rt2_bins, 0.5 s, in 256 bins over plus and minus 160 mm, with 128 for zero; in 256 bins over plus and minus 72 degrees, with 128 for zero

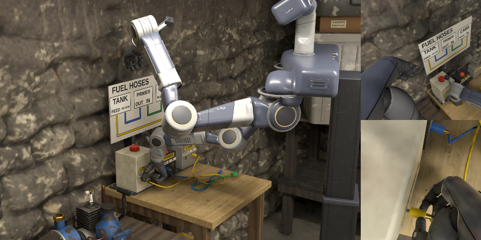R 653 -184 50, 53 28 -80, -39 -76 -52, 1, tips 16 35 106, 18 58 108, 6 45 63, -10 43 56, -22 42 51. L 535 78 583, -14 -43 -89, -78 60 -17, 96, tips 15 12 123, 21 -106 124, 4 -106 125, -13 -107 122, -28 -104 102. Base. Camera -56 1700 907, 27 -92 -28, -96 -28 0

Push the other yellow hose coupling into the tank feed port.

0 134 126 130 128 128 128 255 128 128 128 128 128 128 128 128 128 128 128 128 128 128 128 128 128 128 128 128 128 0 128 128 128 128 128 128 128 128 128 128 128 128 128 128 128 128 128 128
